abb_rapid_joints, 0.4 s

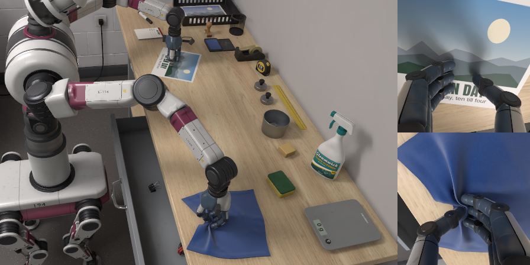R joints 114 14 -57 62 55 -68 -52, 552 -607 921, 0 0 -100, 98 -20 0, 2, tips 0 -6 143, 23 5 144, 0 14 147, -23 5 144. L joints 105 42 72 75 99 79 -80, 638 313 919, 0 0 -100, -37 -93 0, 30, tips 0 24 145, 23 -23 147, 0 -23 147, -23 -23 147. Torso joints 194. Camera 185 -1321 2029, 27 68 -68, 96 -27 11
T_ROB_R: MoveAbsJ [114.2,14.0,-56.8,61.9,54.9,-67.9,-52.4], vmax, fine, tool0;
T_ROB_R: g_MoveTo 2.2;
T_ROB_R: Set_thumb [0.0,-6.2,142.6];
T_ROB_R: Set_index [23.0,5.3,144.5];
T_ROB_R: Set_middle [0.0,13.6,147.5];
T_ROB_R: Set_ring [-23.0,4.9,143.8];
T_ROB_L: MoveAbsJ [104.9,41.8,72.0,74.6,99.1,79.4,-80.4], vmax, fine, tool0;
T_ROB_L: g_MoveTo 29.5;
T_ROB_L: Set_thumb [0.0,23.8,144.6];
T_ROB_L: Set_index [23.0,-22.6,146.6];
T_ROB_L: Set_middle [0.0,-23.4,147.1];
T_ROB_L: Set_ring [-23.0,-23.4,147.3];
Set_torso [193.9];

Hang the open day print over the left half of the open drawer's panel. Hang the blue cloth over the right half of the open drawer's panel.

T_ROB_R: MoveAbsJ [114.1,14.0,-56.7,61.9,54.9,-67.8,-52.4], vmax, fine, tool0;
T_ROB_R: g_MoveTo 0.0;
T_ROB_R: Set_thumb [0.0,-5.7,142.9];
T_ROB_R: Set_index [23.0,8.1,145.7];
T_ROB_R: Set_middle [0.0,5.7,145.5];
T_ROB_R: Set_ring [-23.0,7.9,145.8];
T_ROB_L: MoveAbsJ [106.6,42.3,72.5,73.6,100.1,81.9,-86.1], vmax, fine, tool0;
T_ROB_L: g_MoveTo 102.9;
T_ROB_L: Set_thumb [0.0,63.5,145.0];
T_ROB_L: Set_index [23.0,-63.1,146.9];
T_ROB_L: Set_middle [0.0,-61.9,146.7];
T_ROB_L: Set_ring [-23.0,-62.5,147.0];
